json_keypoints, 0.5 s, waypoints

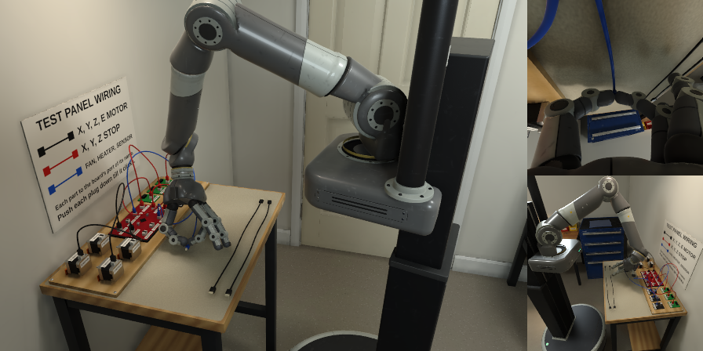R 461 203 31, -33 42 -84, -92 -32 20, 0, tips 0 -13 158, 30 96 176, 0 10 160, -30 95 176. Base. Camera -155 898 694, 43 -78 -45, -88 -48 -1
{"arm": {"points": [500.7, 153.0, 132.2, 469.9, 206.7, 28.9, 451.4, 200.2, 33.0], "thumb": [0.0, -13.1, 158.4], "index": [30.3, 96.3, 175.7], "middle": [0.0, 9.7, 160.3], "ring": [-30.3, 94.8, 176.5]}, "base": [0.0, 0.0, 0.000]}

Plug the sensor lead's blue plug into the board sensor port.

{"arm": {"points": [526.4, 178.8, 110.5, 487.2, 228.4, 8.0, 469.6, 220.1, 12.6], "thumb": [0.0, -7.3, 155.2], "index": [30.3, 95.5, 175.9], "middle": [0.0, 0.7, 155.2], "ring": [-30.3, 95.0, 176.0]}, "base": [0.7, 0.0, 0.000]}
